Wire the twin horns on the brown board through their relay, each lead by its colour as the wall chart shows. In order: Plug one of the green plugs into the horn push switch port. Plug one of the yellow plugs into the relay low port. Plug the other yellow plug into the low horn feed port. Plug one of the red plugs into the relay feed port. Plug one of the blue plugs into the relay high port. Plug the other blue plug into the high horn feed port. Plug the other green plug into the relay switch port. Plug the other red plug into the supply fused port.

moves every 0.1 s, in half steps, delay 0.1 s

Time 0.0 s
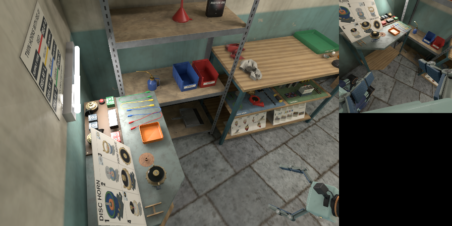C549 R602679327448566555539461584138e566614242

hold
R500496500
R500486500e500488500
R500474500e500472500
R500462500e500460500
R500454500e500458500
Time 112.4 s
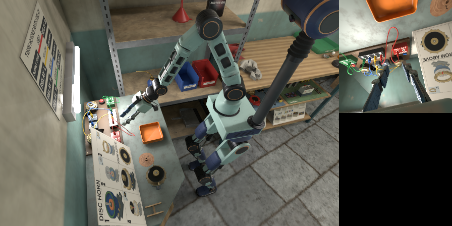C549 R444707430433572483529504404059e541585451

R494458540496500492540e535490558
R491464538496500495537
R493466539
R494468533
R495480518
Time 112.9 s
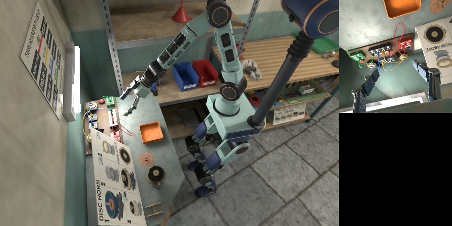C549 R443697440436574481529501404110e550584468

R497490508
hold
hold
hold
hold
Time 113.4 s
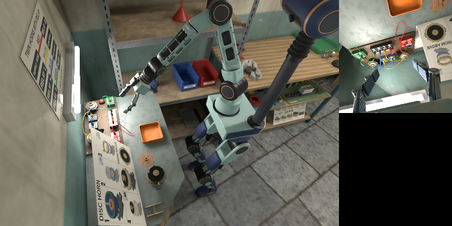C549 R442696441436574481529500404110e551585470

hold
hold
hold
hold
hold
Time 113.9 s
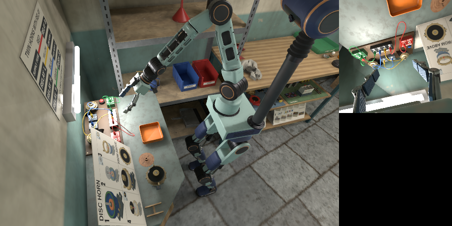C549 R442696441436574481529500404110e551585470

done
